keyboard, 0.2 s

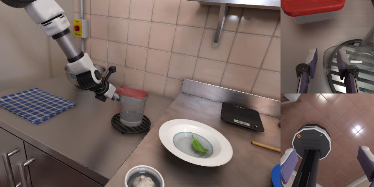R 86 136 -96, 0 100 0, 32 0 -95, 96. L -71 350 732, 41 64 65, 85 -3 -52, 34. Camera 377, 4 39 92, 99 -11 0

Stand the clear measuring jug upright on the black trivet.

L> z5
